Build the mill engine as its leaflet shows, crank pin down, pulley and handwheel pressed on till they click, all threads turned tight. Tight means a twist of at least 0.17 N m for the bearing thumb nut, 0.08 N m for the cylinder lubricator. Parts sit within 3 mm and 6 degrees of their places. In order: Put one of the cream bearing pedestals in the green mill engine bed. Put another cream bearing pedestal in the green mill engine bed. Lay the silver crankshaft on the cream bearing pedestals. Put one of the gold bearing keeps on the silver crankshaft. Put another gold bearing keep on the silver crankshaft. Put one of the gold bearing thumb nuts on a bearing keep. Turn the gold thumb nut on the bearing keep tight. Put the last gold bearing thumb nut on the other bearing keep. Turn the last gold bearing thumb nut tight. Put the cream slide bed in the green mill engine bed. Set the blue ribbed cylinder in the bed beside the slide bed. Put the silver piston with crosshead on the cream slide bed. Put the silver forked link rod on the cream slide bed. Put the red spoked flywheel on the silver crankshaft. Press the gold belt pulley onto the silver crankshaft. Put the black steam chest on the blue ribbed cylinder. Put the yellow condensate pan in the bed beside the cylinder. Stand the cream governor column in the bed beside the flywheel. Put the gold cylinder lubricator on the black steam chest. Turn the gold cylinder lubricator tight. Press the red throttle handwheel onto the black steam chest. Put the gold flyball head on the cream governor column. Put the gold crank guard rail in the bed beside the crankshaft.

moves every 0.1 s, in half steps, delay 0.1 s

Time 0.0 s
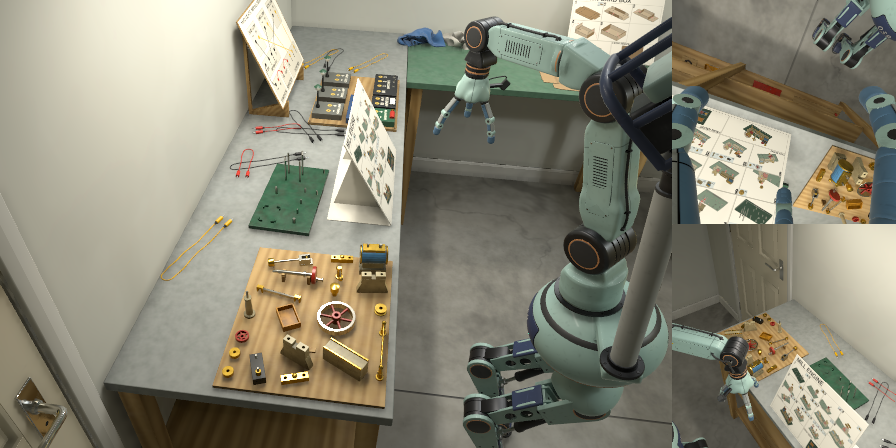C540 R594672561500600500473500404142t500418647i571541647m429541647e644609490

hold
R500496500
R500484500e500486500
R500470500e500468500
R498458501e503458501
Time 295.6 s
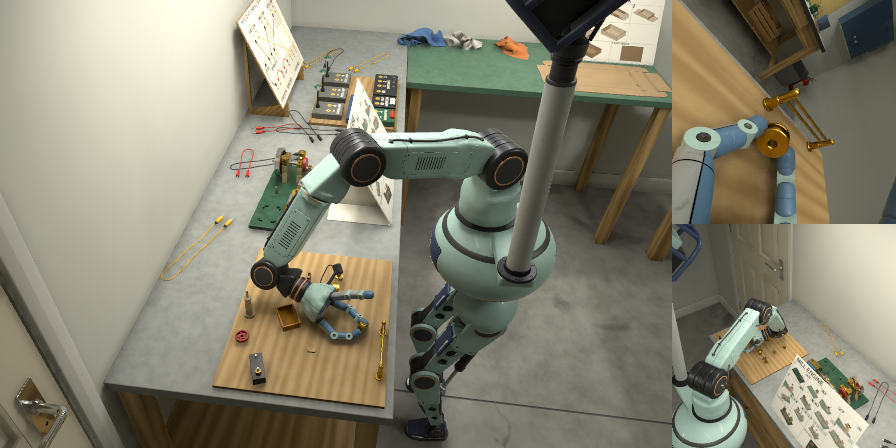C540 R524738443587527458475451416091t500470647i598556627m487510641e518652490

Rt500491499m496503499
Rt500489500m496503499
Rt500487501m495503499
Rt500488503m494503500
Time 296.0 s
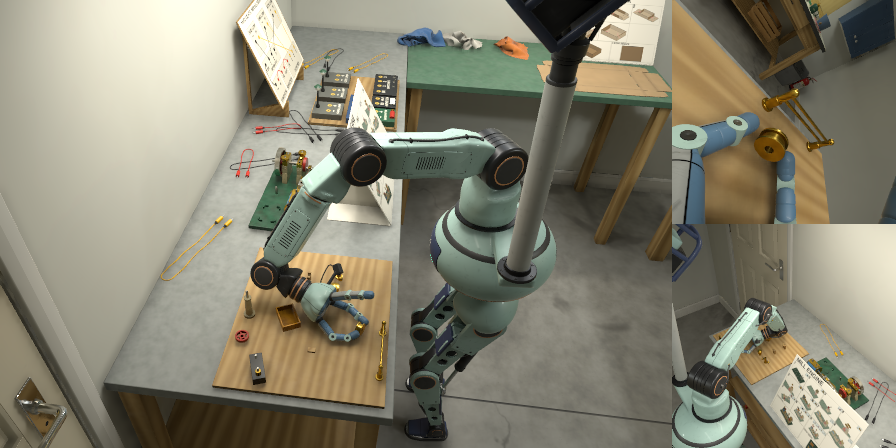C540 R524737442587527459475452416097t500465646i598556627m482513640e519651489

Rt500492503m494504501
R500504500t500496503
Rt500497503
Rt500498503
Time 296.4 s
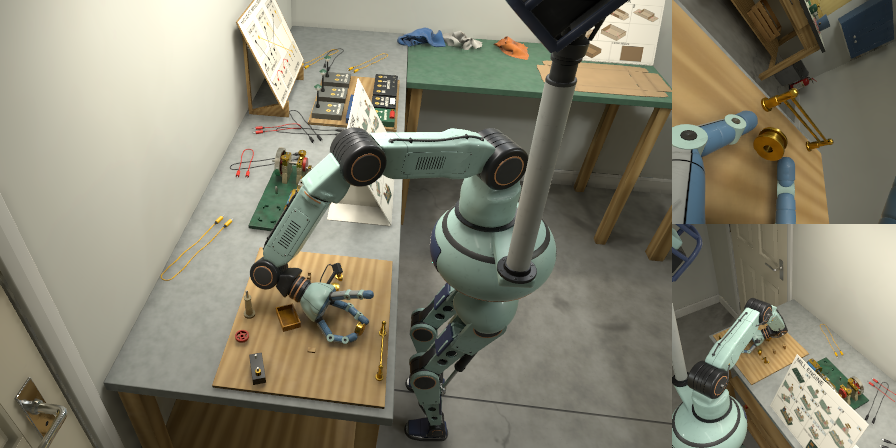C540 R524737443587527459475452416103t500464648i598556627m475517641e518652490

Rt500499501m499500500
Rt500499499
R501504498501502504500t500499497
R501502498505502511500t500497497
R501500498509502520500t500497497
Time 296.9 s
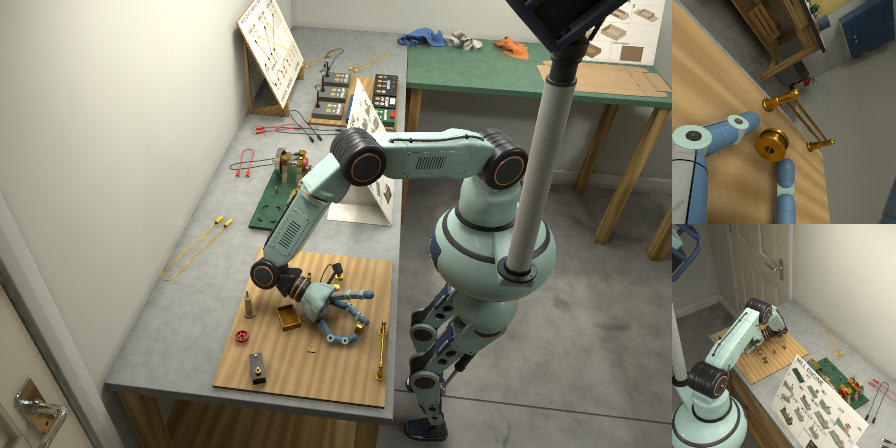C540 R524737443587528459475452416103t500466647i598556627m475517641e519651490

R504498499512502528500
R504496499515500533500t500499501
R504496499520500536500t500500503
R505496497523504539500t500501505
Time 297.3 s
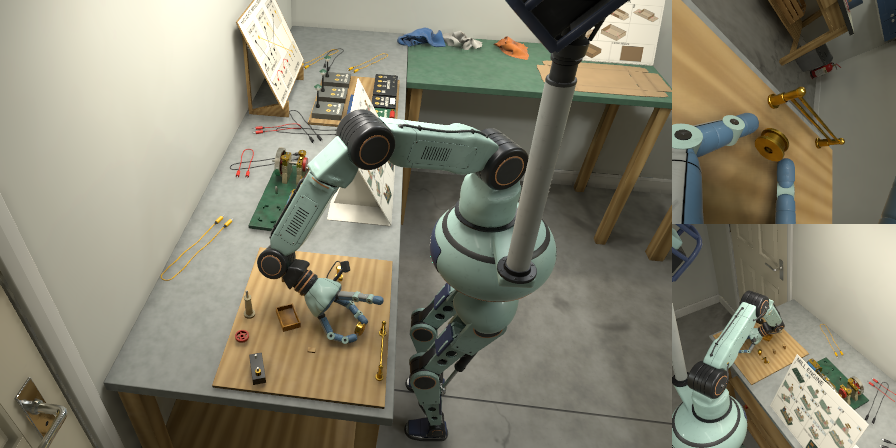C540 R525738442577551462484457411103t500466645i598556627m475517641e525634489

R505498495525506541500t500502504
R506498492530508542500t500500504
R506500492532510543500t500497502
R506502492530510544500t500493499
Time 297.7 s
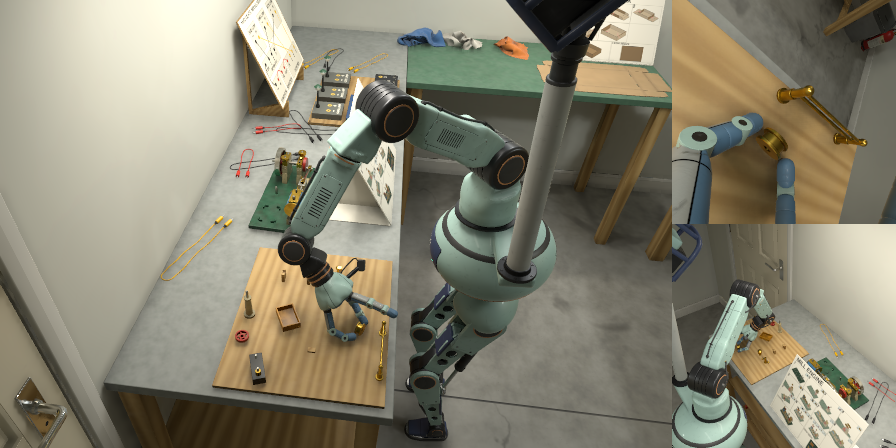C540 R525738442559575470490470405101t500469649i598556627m475517641e533620487

R504502493528510544500t500492497
R503502495528510542500t500492497
R505502495525510541500t500495497m500500501
R503502495522510538500t500501500m501498503
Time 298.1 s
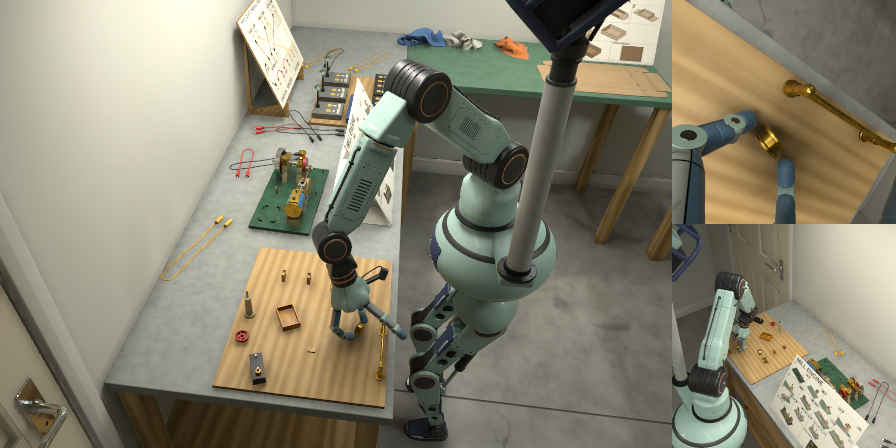C540 R526739441528595486490488401105t500462647i598556627m475517641e546608483

R503500495519508534500t500504501m503497502
R503502495516508529500t500505501m503497502
R503502495512508524500m501498502
R501500498509504518500m500499503
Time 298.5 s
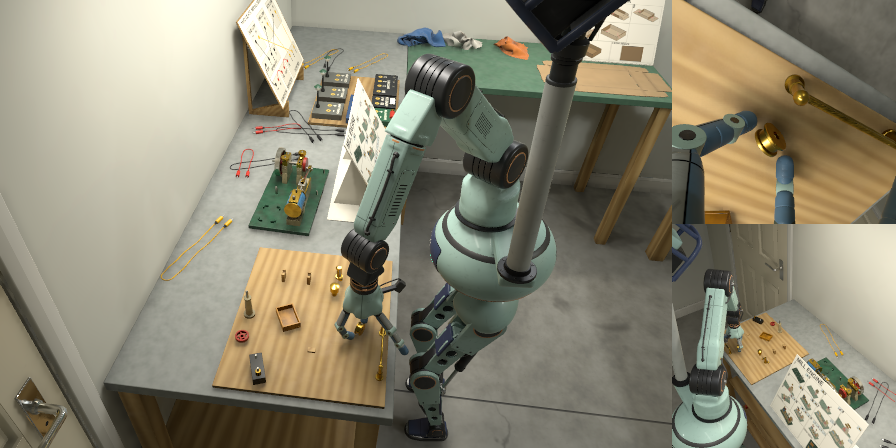C540 R526739440500600500484500401101t500465647i598556627m477514644e556603477

R500500500504502509500t500501500m499500502
hold
hold
hold
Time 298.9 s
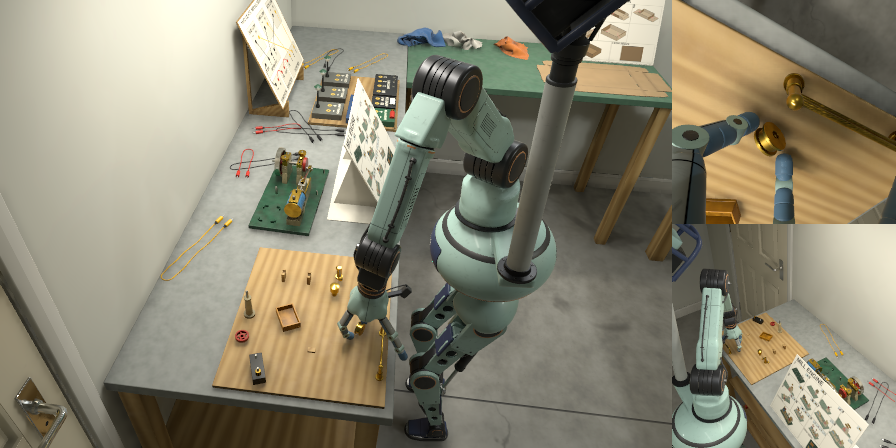C540 R525739440494600503483502402101t500466647i598556627m476514646e557603476

Rt500508500m506497501
Rm512493495
Rm512493495
Rm512493494
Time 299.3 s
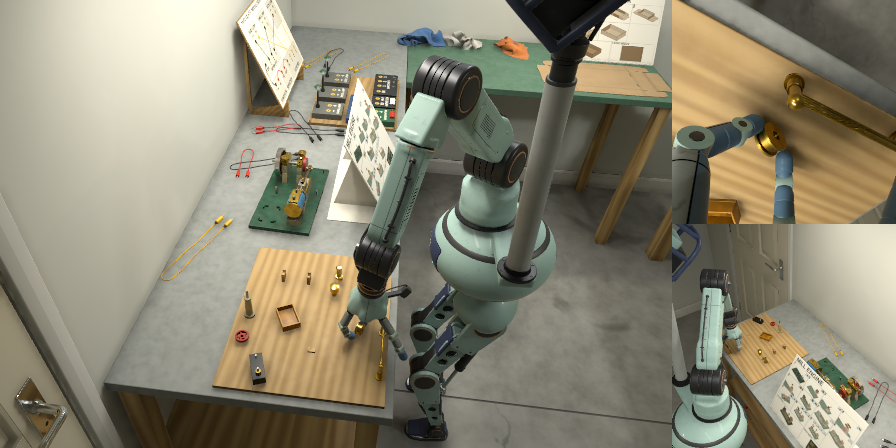C540 R525739440494600503483502402093t500472647i598556627m481511646e557603476

Rt500503499m511493493
Rt500505498m510492493
Rt500507496m509491492
Rt500510495m508489492
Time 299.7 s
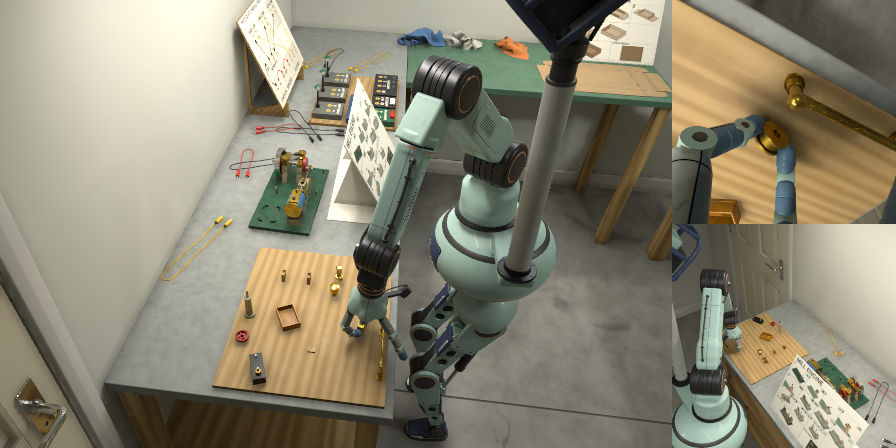C540 R525739440494600503483502402086t500471647i598556627m492507640e557603476

Rt500512495m507487492
Rt500514495m506486491
hold
hold
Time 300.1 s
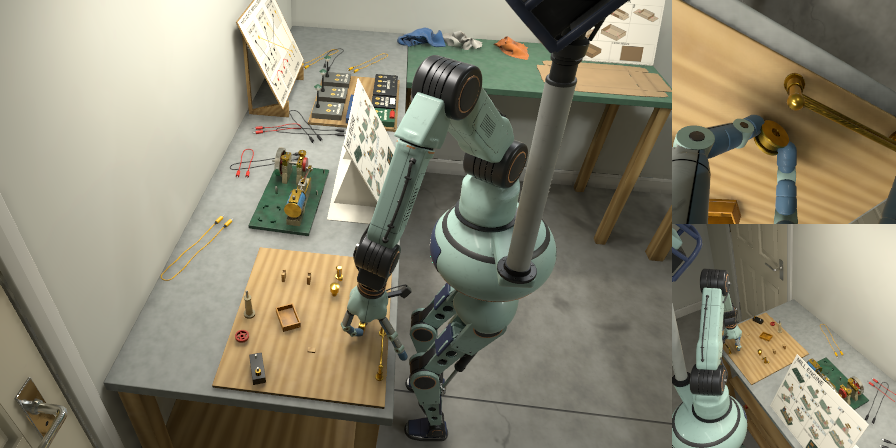C540 R525739440494600503483502402084t500471646i598556627m495506637e557603476

R499486502
R496472507
R491466519
R482464534
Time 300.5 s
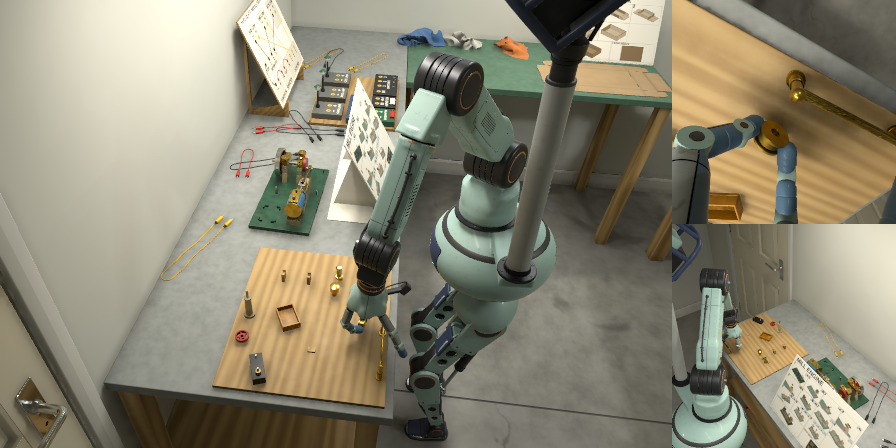C540 R525736441494600503483502402084t500471646i598556627m496506637e558601478

R472462549
R464460559500498500500
R456462569
R450464575
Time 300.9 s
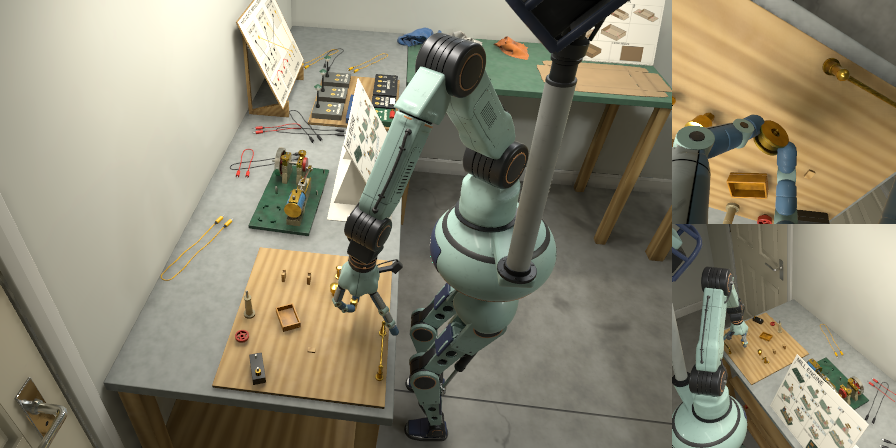C540 R519728451494600502483501401084t500471646i598556627m496506637e559596487

R445466581502498501500
R445470583
R446474585
R444476587500498500500
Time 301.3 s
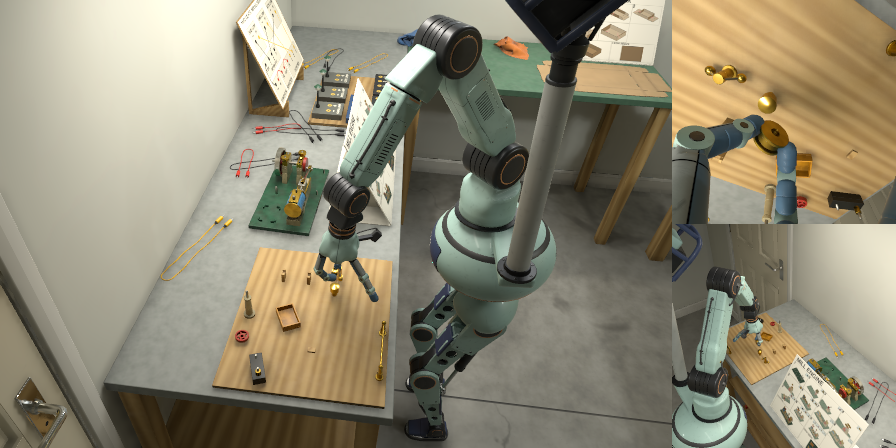C540 R508721468494600502485501401084t500471646i598556627m496506637e559592498

R444478585
R444480587502498501500
R444482587502498501500
R447482589502498501500
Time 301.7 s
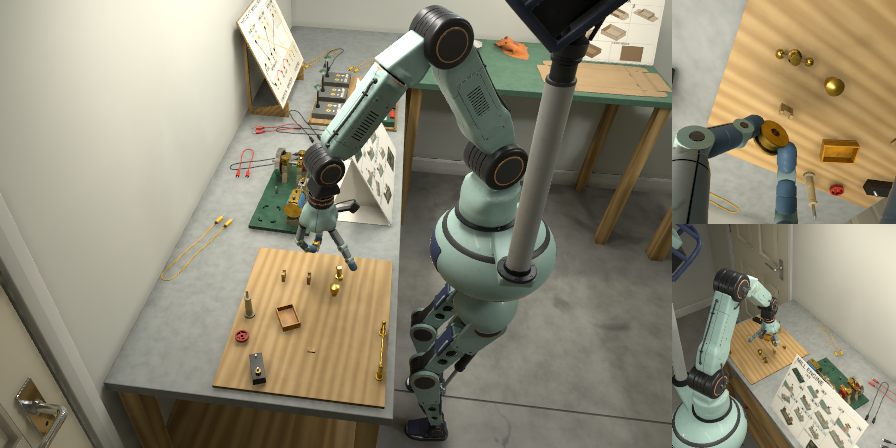C540 R495716487494600502486501401084t500471646i598556627m496506637e556591507

R449486588502498501500
R447486589501498502500
R447488589500496500500
R447490590
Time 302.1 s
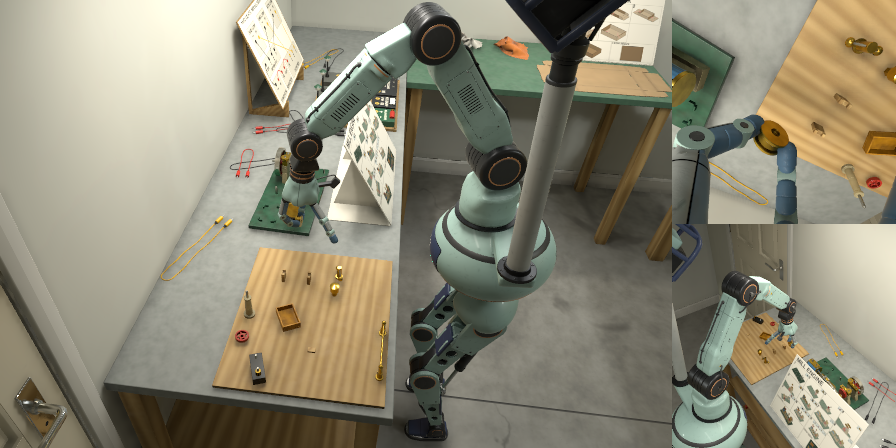C540 R482712509493600501488501401084t500471646i598556627m496506637e551593517

R449492590502498501500
R451492589
R454494593501498502500
R454496593
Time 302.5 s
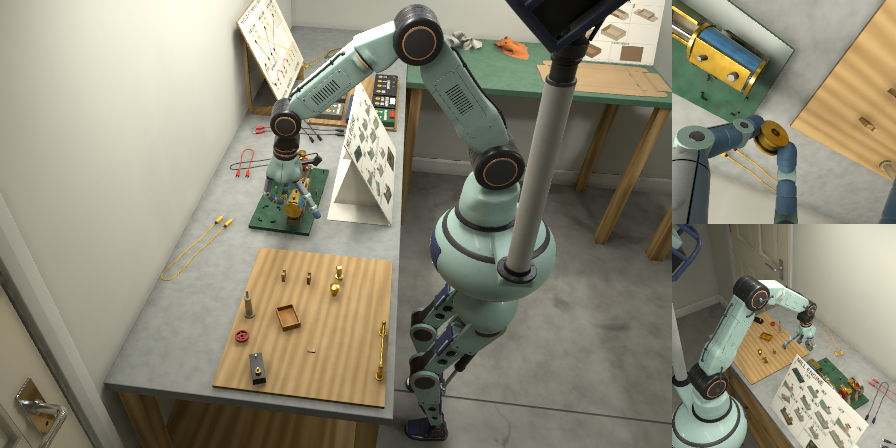C540 R472711526494600502490501401084t500471646i598556627m496506637e547597523

R455498595502498501500
R459500594502498501500
R460502593501498502500
R463504597500498500500
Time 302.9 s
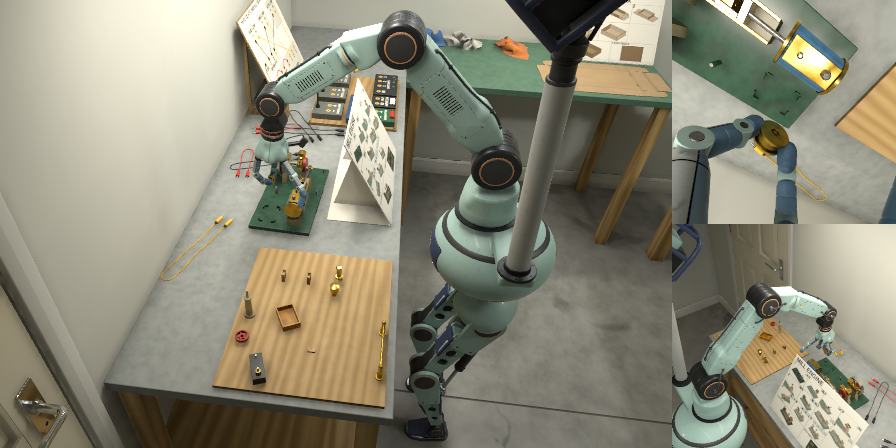C540 R461710549493600501492501400084t500471646i598556627m496506637e539605535

R468506599
R472510598501498502500
R480514598
R488518596502498501500
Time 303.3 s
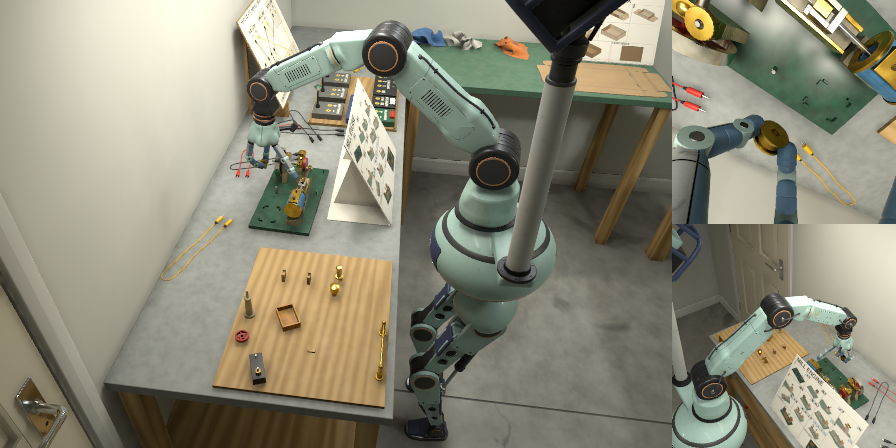C540 R455712568493600500493500400084t500471646i598556627m496506637e534613543

R496522588
R505524575
R514522560
R519520547
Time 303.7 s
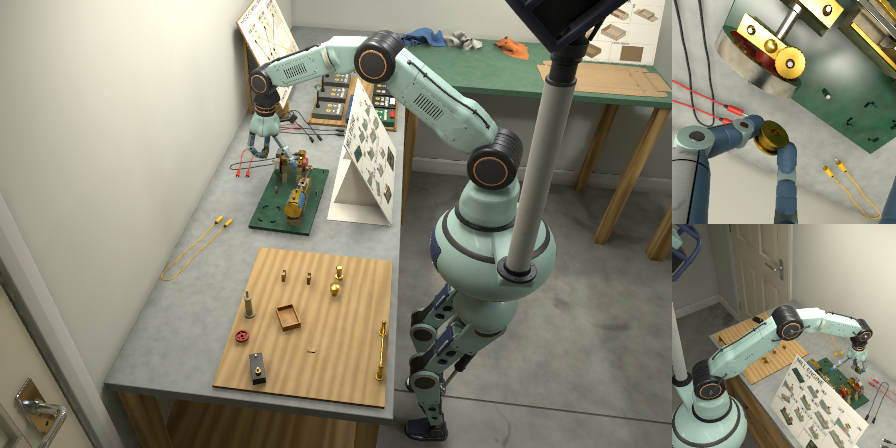C540 R454716588493600501494500400084t500471646i598556627m496506637e532621553

R517516535
R514514523
R507508511
hold
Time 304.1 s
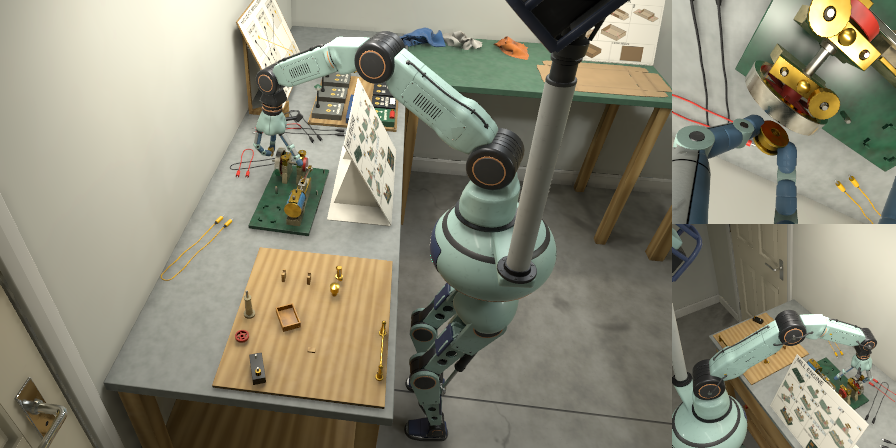C540 R457720596492600501494501400084t500471646i598556627m496506637e533623557

hold
R492510500501500502500
R484520502501502504500
R488528501
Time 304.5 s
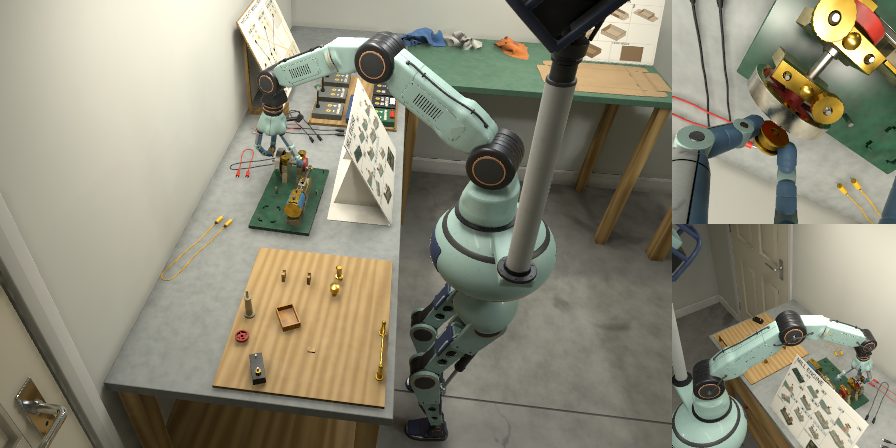C540 R457721596492600501494501400084t500471646i598556627m496506637e532624558

R494528502
R498524501
R500518500
R502510499
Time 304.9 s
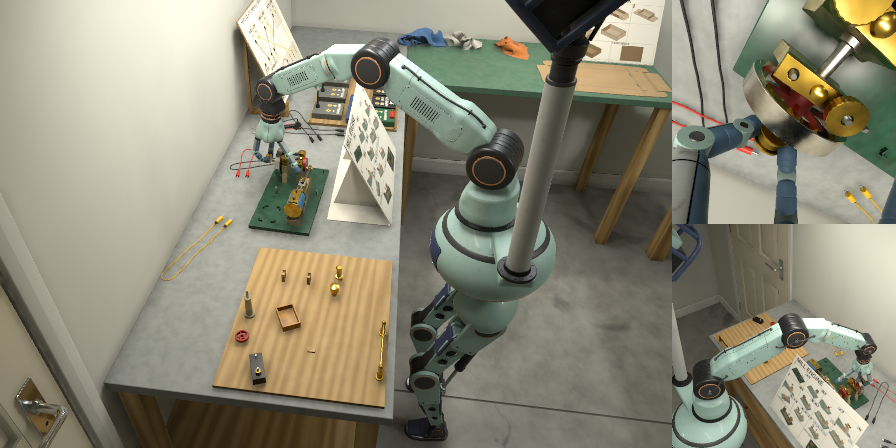C540 R455727596491600502493501400084t500471646i598556627m496506637e530628558

hold
R504500499
R506500498
R508498498
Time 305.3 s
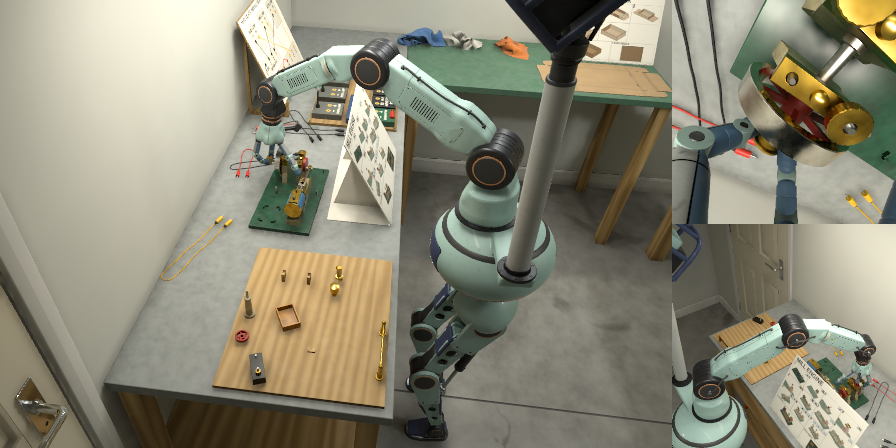C540 R455728596491600502493501400084t500471646i598556627m496506637e530628558

R508498500
R504500501498500501500
hold
hold
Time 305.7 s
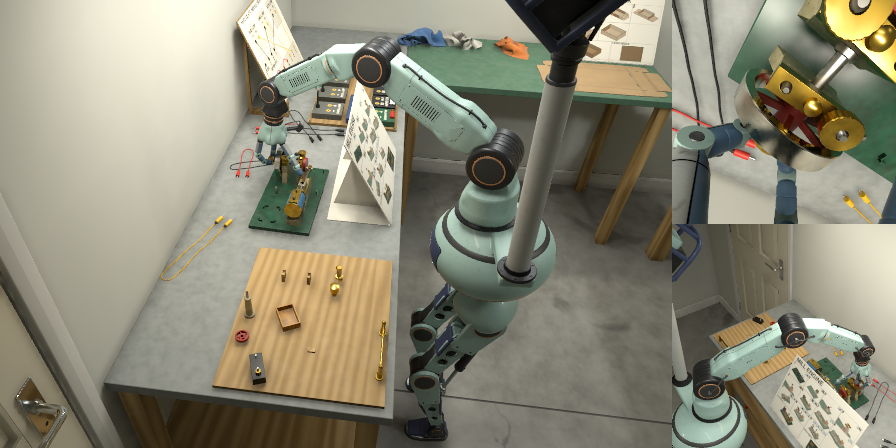C540 R457728596490600501493501400084t500471646i598556627m496506637e531626558

hold
R504498499502502499500
R508498498
R510498497
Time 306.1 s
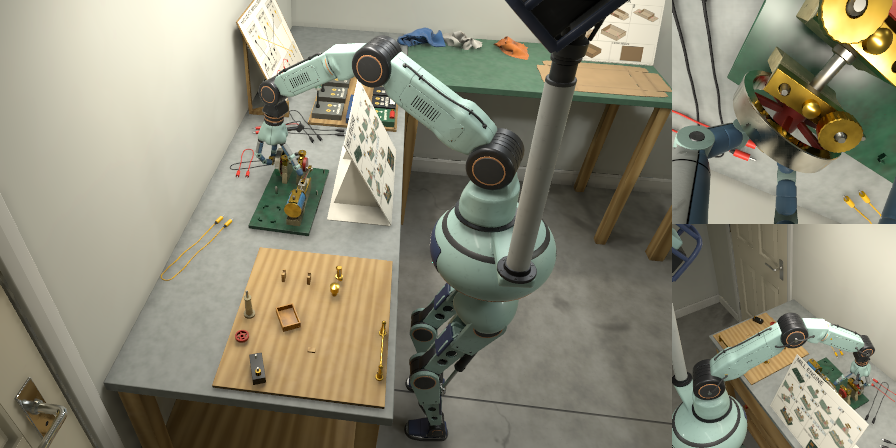C540 R457728596491600502492501400084t500471646i598556627m496506637e531626558

R510498497
R508500498
R508500498499500498500
R508498498
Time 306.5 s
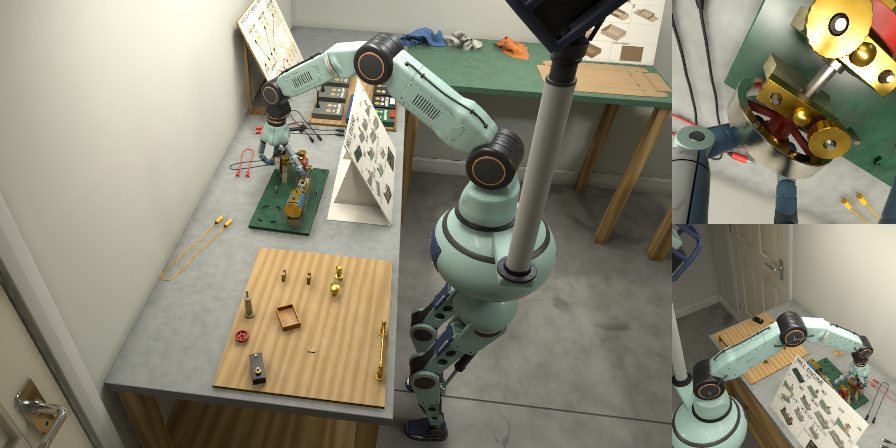C540 R459729596491600502492501400084t500471646i598556627m496505637e532624558

R506498498
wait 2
R502498499
R502498501
hold
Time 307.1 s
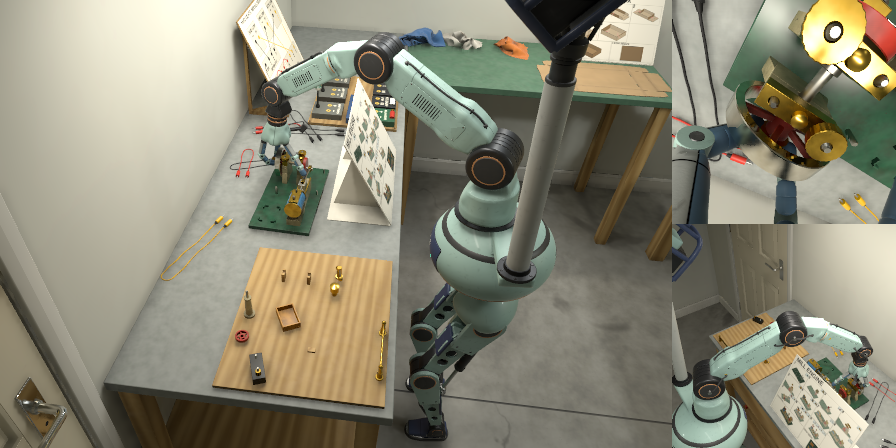C540 R460728596491600501493501400084t500471646i598556627m496505637e532624558

hold
hold
Rt500505500m494503500
Rt500507500m494503499
R500498500t500510500m494502499
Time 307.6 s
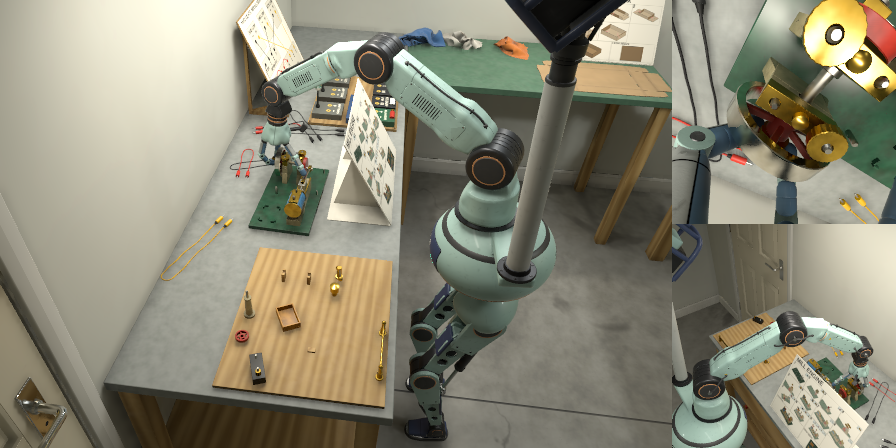C540 R460728596491600502492501400085t500471647i598556627m494507636e532624558

Rt500512498m493501500
Rt500512497m490501502
Rt500511494m487500504
R499500496499502502500t500509494m485499506
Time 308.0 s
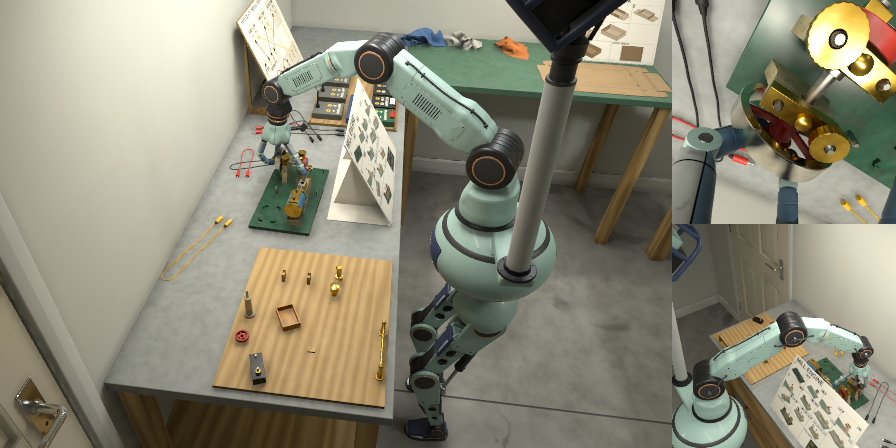C540 R460728596491600502493501400087t500474648i598556627m490511635e532624558

hold
R500500494500500500500t500498500m496507502
Rt500497500m499507500
Rt500497501
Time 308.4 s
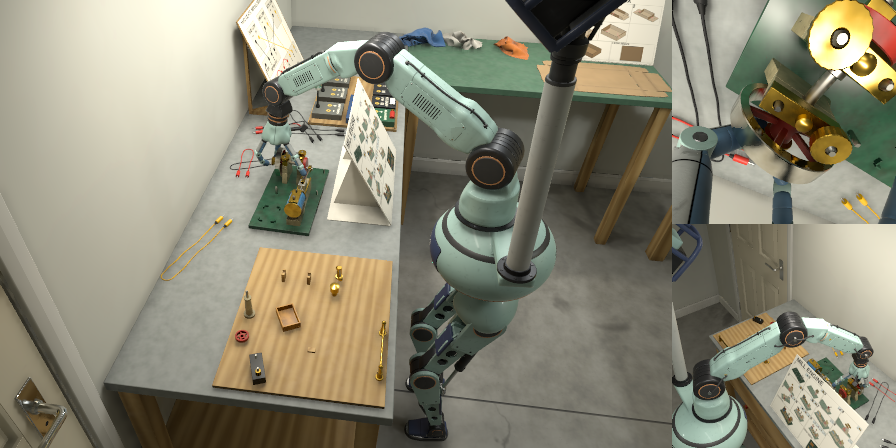C540 R460729596491600501492501400096t500472647i598556627m477513640e532624558

Rt500501500
R500500500t500505500
R502500506t500508499
R503498510t500511498
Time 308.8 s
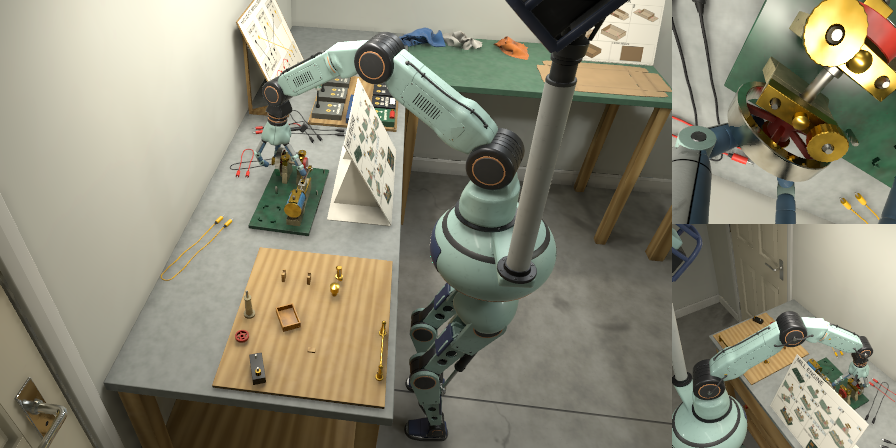C540 R460728596491600501492501400098t500471648i598556627m476516640e532624558

R502494506t500510496
R502486501t500508496
R501470498t500504496
R501458498t500502496
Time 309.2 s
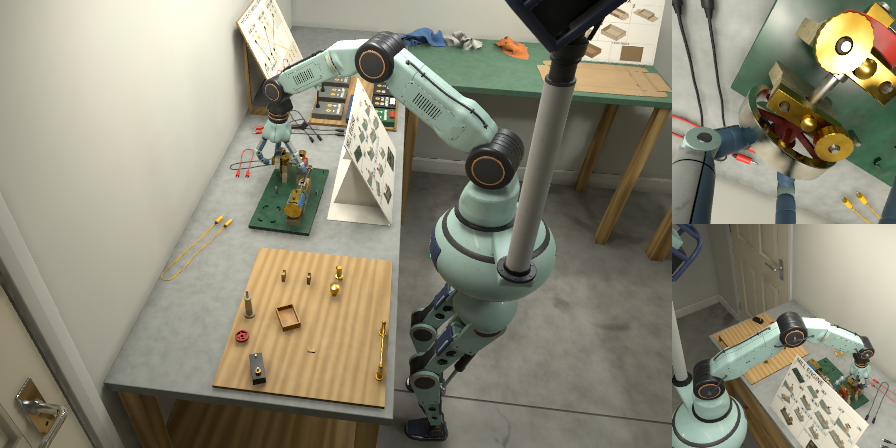C540 R460727598491600501492500400094t500477646i598556627m476516640e533624559

R501450498t500498498
R500448500t500494502m500499502
R500456500t500495504m502497503
R500464500m504496502
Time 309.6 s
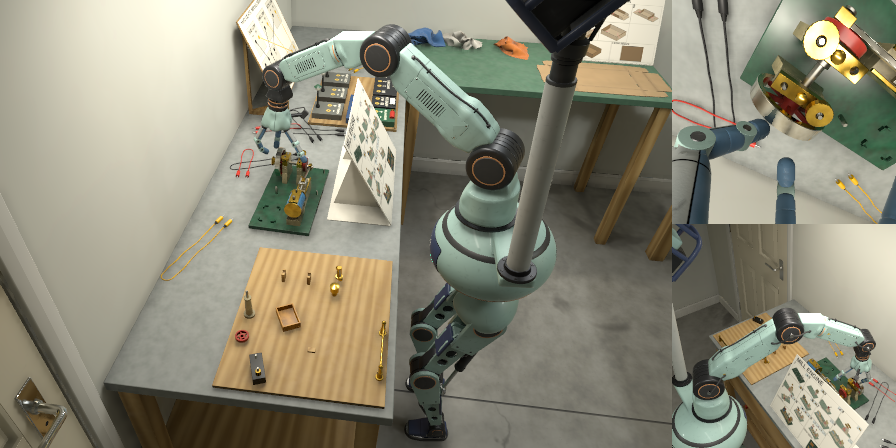C540 R460715597490600501492501400096t500474645i598556627m476515642e536618557

R500480500m503497502
Rm501499502
Rm499500503
Rm498500503
R499498498t500494500i475486518m493503502
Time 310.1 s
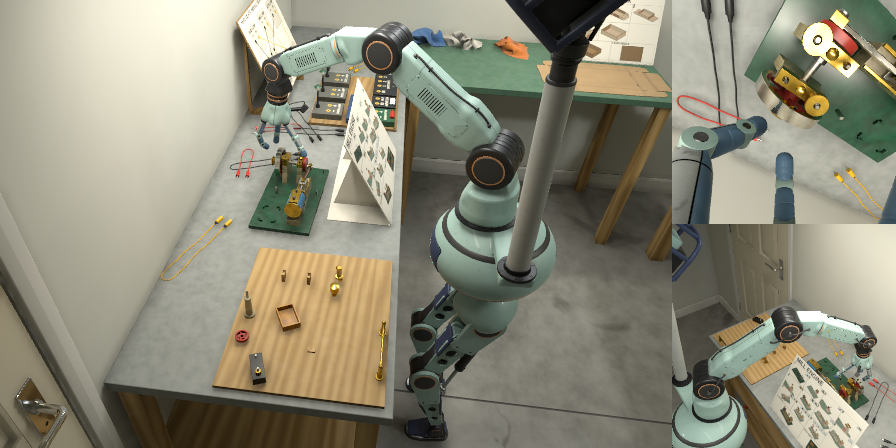C540 R460712597491600501492501400095t500474647i598556627m477513646e536617557

R501492481500504500500i463479520
R502486462498510501500t500495500
R501484442498516501500i481489505
R503486425498522499500i487493501
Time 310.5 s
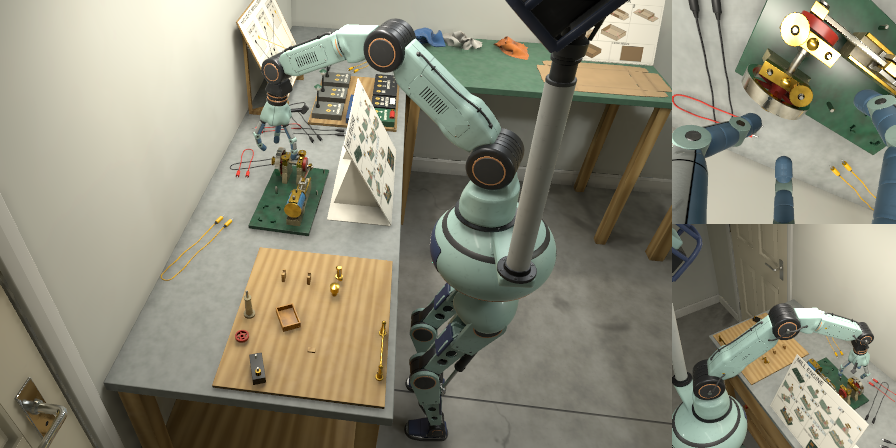C540 R460710592490600501487500401077t500468647i564537646m472516647e537614554

R504486404498530499500i489494500
R503488387496536499500i490494500
R504492381494542500500i489494500
R503494379493548498500i489494500
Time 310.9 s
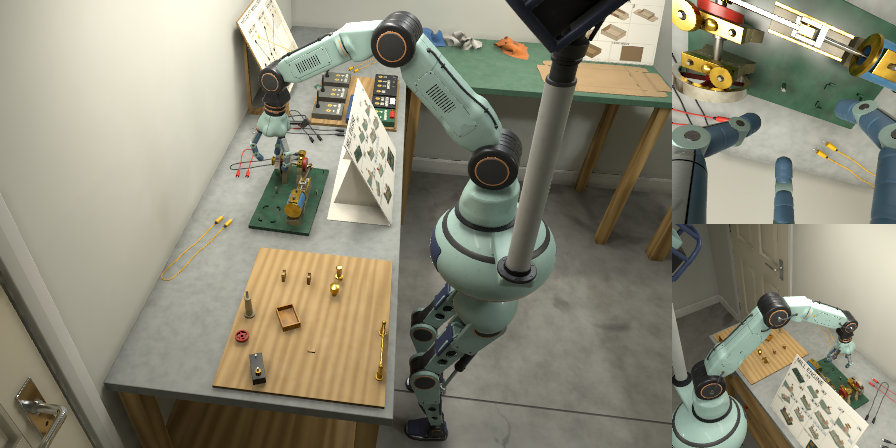C540 R461707566491600502459498409066t500467647i549528646m471516647e541605541

R505496377493552498500i490494500
R504498373493556498500i490494500
R504500375494558500500i490494500
R505502377494562500500i490494500
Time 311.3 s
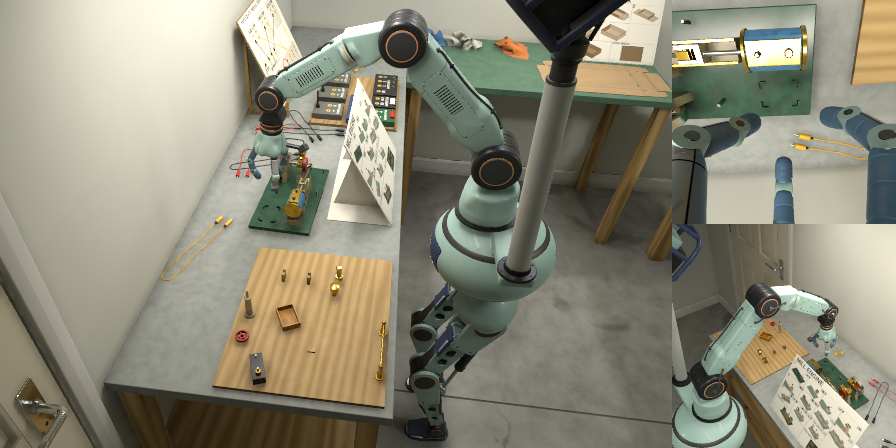C540 R462707542493600501429496429057t500467647i538522647m471516647e542602532

R504502375493564498500t500503500i498499500m504498499
R503504377493564498500t500507498i495497498m509495497
R505508377493566498500t500499500i497498500m500501500
R506508374493568498500
